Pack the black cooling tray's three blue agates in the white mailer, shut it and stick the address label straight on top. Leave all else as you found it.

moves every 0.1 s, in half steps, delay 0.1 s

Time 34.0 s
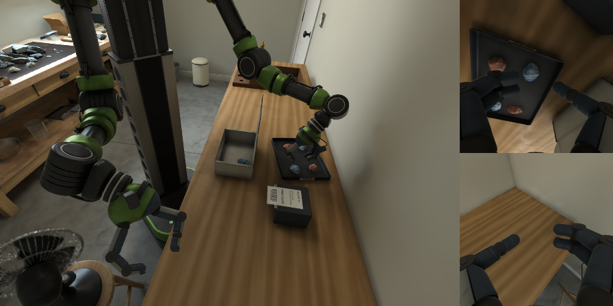C541 R470601292550552431421495439048t500467630i512532631m488532631e402585401 L572641409499600500405499470047t500533629i512468631m488468631e522570466

hold
hold
L498498499
hold
hold
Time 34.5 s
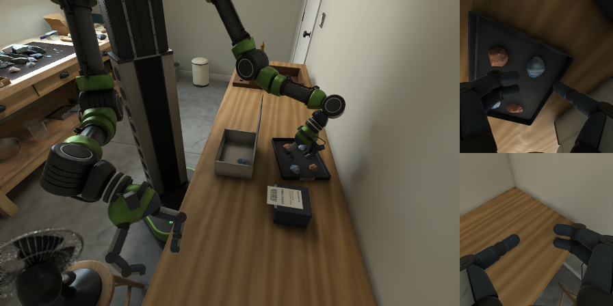C541 R470601292550552431421495439048t500467630i512532631m488532631e402585401 L573643412500600500406500467047t500533629i512468631m488468631e521572469

hold
L497496503
hold
hold
hold
L499526504
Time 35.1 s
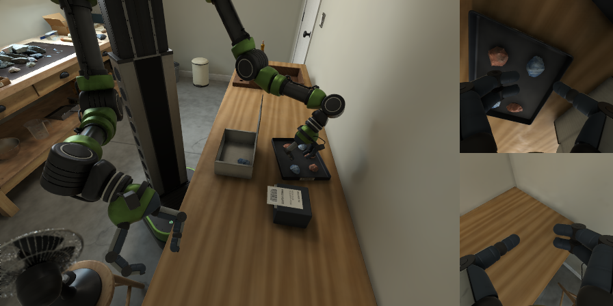C541 R470601292550552431421495439048t500467630i512532631m488532631e402585401 L572642412500600500406500467047t500533629i512468631m488468631e521572469

L498552506
R499498502 L500570506
L500568504
L500558504
L499546504
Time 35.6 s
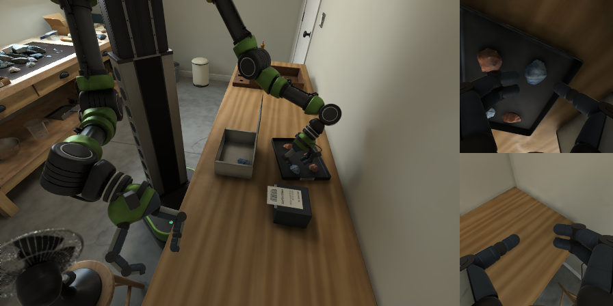C541 R470601292550552431421495439048t500467630i512532631m488532631e402585401 L573653412500600500406500467047t500533629i512468631m488468631e523570468

L497530503
L497520503
L497510501
hold
hold
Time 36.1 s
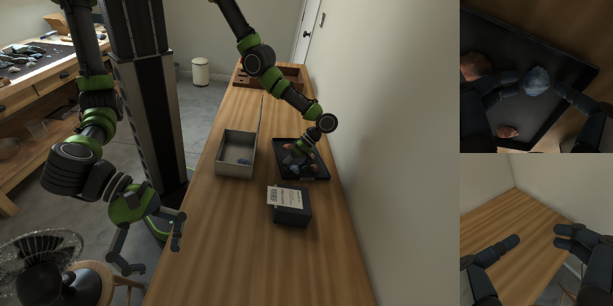C541 R470601292550552431421495439048t500467630i512532631m488532631e402585401 L573660412500600500406500467047t500533629i512468631m488468631e527566465

hold
Lt500496500i500504500m500504500
L497496503t500495500i500505500m500505500
Li500505500m500505500
L497496503t500495500i500505500m500505500
Lt500495500i500505500m500505500
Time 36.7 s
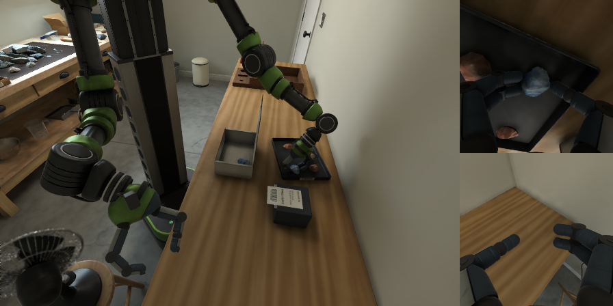C541 R470601292550552431421495439048t500467630i512532631m488532631e402585401 L572660412500600500406500467037t500528629i512473631m488473631e527567465

Li500505500m500505500
L499496502t500501500i500505500m500499500
Lt500497499i500502499m500502499
Lt500492497i500504498m500505498
Lt500488495i500506497m500508497
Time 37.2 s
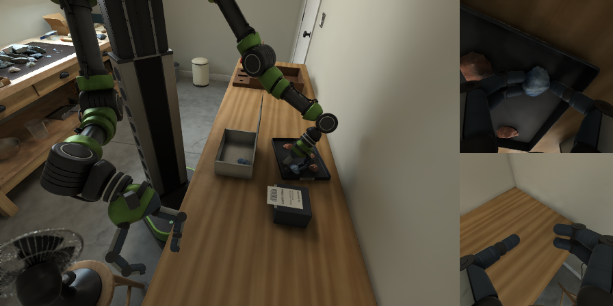C541 R470601292550552431421495439048t500467630i512532631m488532631e402585401 L573660412500600500406500467034t500526629i512476631m488474631e527567465

Lt500491496i500506497m500507498
L497494501i500507497
hold
Lm500508497
hold
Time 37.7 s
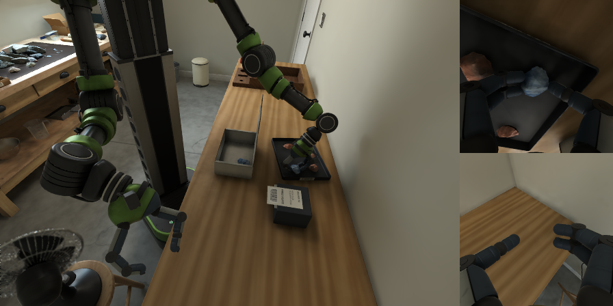C541 R470601292550552431421495439048t500467630i512532631m488532631e402585401 L573659412500600500406500467033t500525629i512476631m488474631e526567465

L499496504t500492497i500508496
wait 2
L497496503t500491496m500509497
hold
L497496501i500509496
L497496501
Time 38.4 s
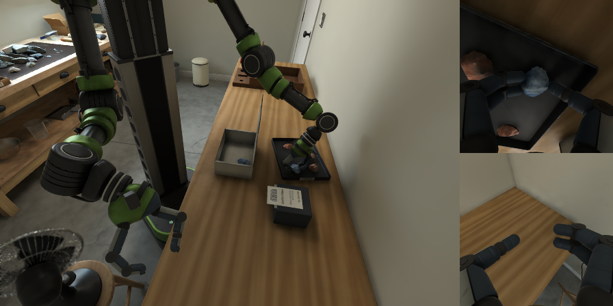C541 R470601292550552431421495439048t500467630i512532631m488532631e402585401 L573659412500600500406500467032t500525629i512476631m488475631e526567466

hold
L497494501
Lt500490496m500510497
hold
Li500510495
L499496504m500510496
L499494504
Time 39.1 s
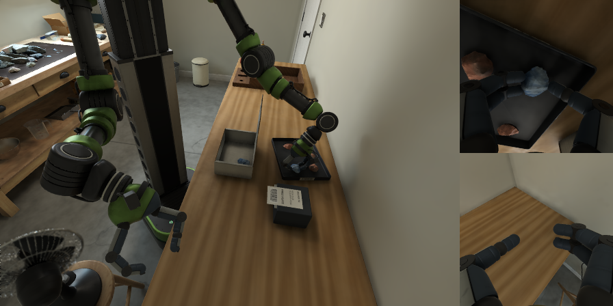C541 R470601292550552431421495439048t500467630i512532631m488532631e402585401 L572659412500600500406500467032t500525629i512476631m488475631e526568466

L499492504
L497488501
L497482501
L497474501
L499464504
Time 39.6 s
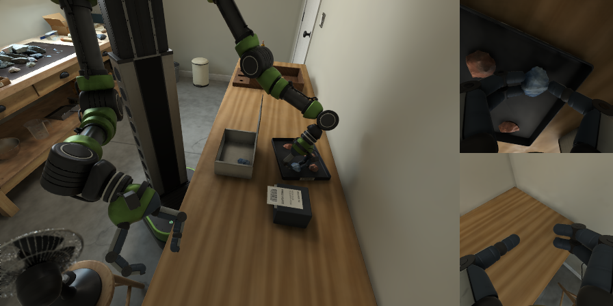C541 R470601292550552431421495439048t500467630i512532631m488532631e402585401 L572657412500600500406500467032t500525629i512476631m488475631e525569467

L499452504
L499442502
L497440501
L497444501
L497460501
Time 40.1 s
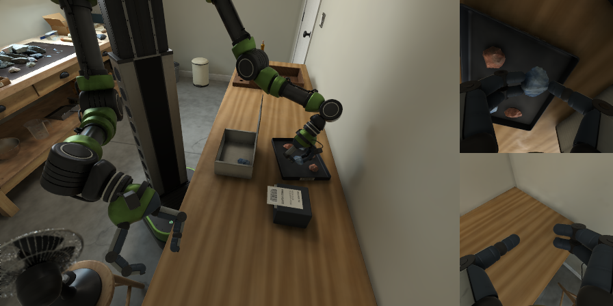C541 R470601292550552431421495439048t500467630i512532631m488532631e402585401 L572645412500600500406500467032t500525629i512476631m488475631e521572470

hold
L499492502
hold
hold
L498470461496496488500
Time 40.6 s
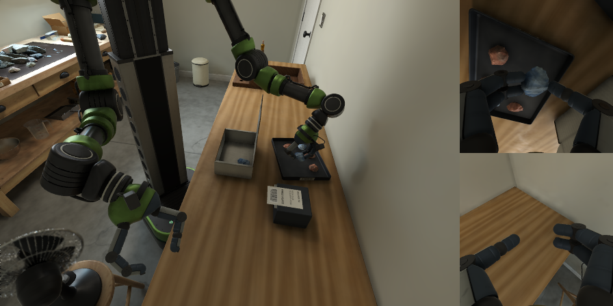C541 R470601292550552431421495439048t500467630i512532631m488532631e402585401 L573642412500600500406500467032t500525629i512476631m488475631e521573470

L494442419493492478500
L487420386490488470500
L476414382488484470500
L460412385483480472500
L444414393479476475500
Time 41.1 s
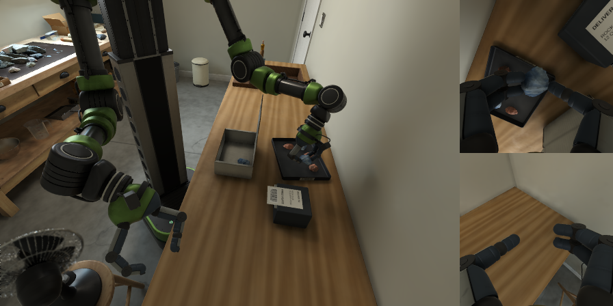C541 R470601292550552431421495439048t500467630i512532631m488532631e402585401 L570627391519598494411515458032t500525629i512476631m488475631e515573464

L425416405475472480500
L407420418472470483500
L389430437470470489500
L375438453470470495500
L364452476470470501500
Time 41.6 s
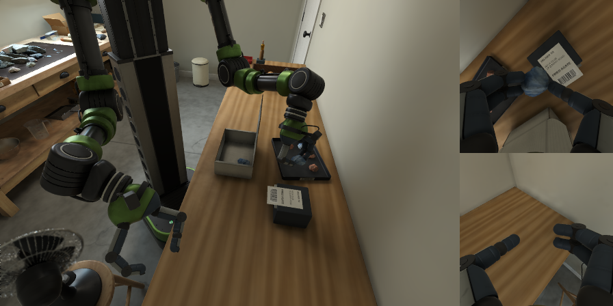C541 R470601292550552431421495439048t500467630i512532631m488532631e402585401 L550611373533593482424514437032t500525629i512476631m488475631e500580465

L358464496469472508500
L356478519474476514500
L360490537477480517500
L367506559482482519500
L376520575489484519500
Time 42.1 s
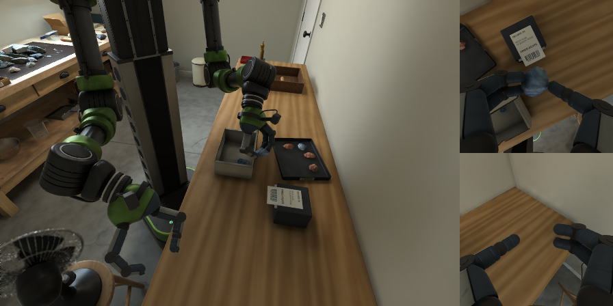C541 R470601292550552431421496439048t500467630i512532631m488532631e402585401 L522606375530591471436497423032t500525629i512476631m488475631e487587477

L393534592495486519500
L409546605501488520500
L433558616508488518500
L455566620513486516500
L481574623517484511500
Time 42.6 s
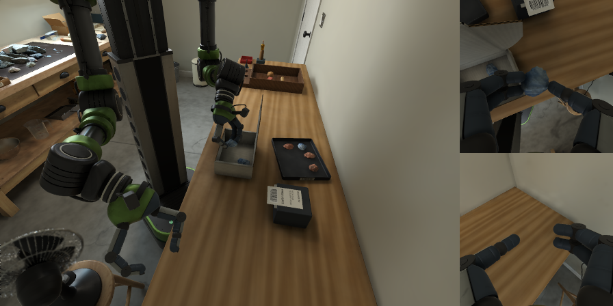C541 R470601292550552431421496439048t500467630i512532631m488532631e402585401 L500617398520594474446488416032t500525629i512476631m488475631e475591507

L503578623522484510500
L523582622524482509500i500511494
L535578611523480507500
L528554579518486504500
L515528540
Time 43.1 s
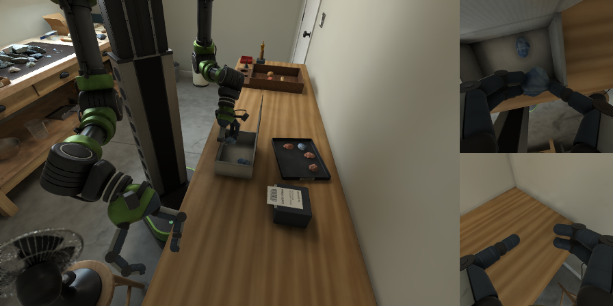C541 R470601292550552431421495439048t500467630i512532631m488532631e402585400 L504634423516598491458499409032t500525629i512476631m488475630e468589522

hold
L499500502
hold
L499502502
L499530502
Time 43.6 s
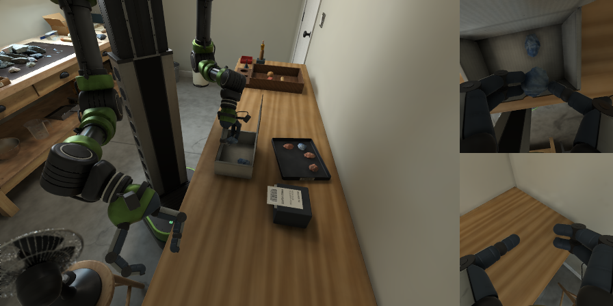C541 R470601292550552431421495439048t500467630i512532631m488532631e402585400 L504635424516599493459500409032t500525629i512476631m488475630e467589522

L499562502
L499584502
L499588502
L501580503
L501566503
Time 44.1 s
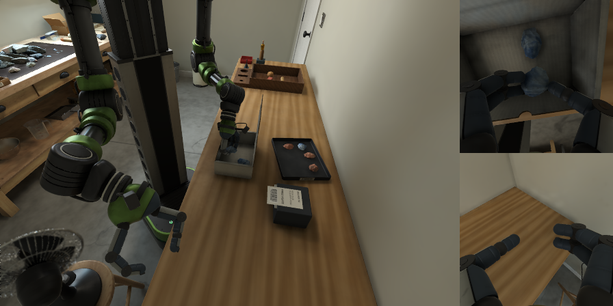C541 R470601292550552431421495439048t500467630i512532631m488532631e402585400 L505651424516599493459500409032t500525629i512476631m488475630e467589522

L499550502
L499534504
L499520504
hold
hold
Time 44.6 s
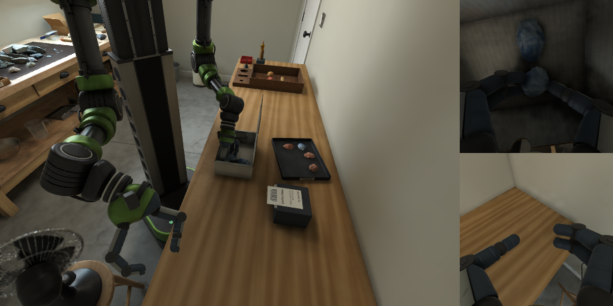C541 R470601292550552431421495439048t500467630i512532631m488532631e402585400 L505658424516599493459500409032t500525629i512476631m488475630e467589522

hold
hold
hold
L500498500
L500500500
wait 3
Lt500493498i500508496m500507498
Lt500498499i500503498m500503499
Lt500501500i500499500m500499500
Lt500502499i500498500m500498500
